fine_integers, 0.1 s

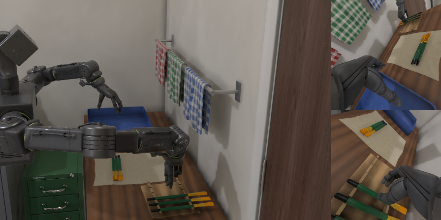R 574 -239 65, -4 -27 -96, 17 95 -27, 24, tips 13 21 104, 20 57 105, 5 58 105, -8 34 55, -18 33 50. L 430 270 182, 0 0 -100, -82 57 0, 81, tips 13 10 103, 18 -89 104, 3 -90 105, -11 -90 102, -24 -88 86. Base. Camera 205 -1436 781, 26 91 -33, 96 -27 2
57364,-23882,6478,-2770,-30820,4274,2379,1253,2101,10445,1995,5725,10530,522,5753,10538,-820,3386,5547,-1780,3278,4965,43009,27034,18196,14513,-27833,-21,8060,1262,1031,10331,1774,-8901,10426,338,-8950,10526,-1055,-9013,10209,-2367,-8786,8575,0,0,0

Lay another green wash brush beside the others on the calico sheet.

58917,-25238,5319,-1023,-30986,4785,2373,1268,2157,10447,1993,5731,10528,519,5760,10535,-825,3381,5517,-1759,3271,4965,43008,27039,18193,14507,-27831,-21,8060,1259,1031,10331,1776,-8901,10426,338,-8951,10525,-1057,-9013,10209,-2368,-8785,8575,4,-2,0
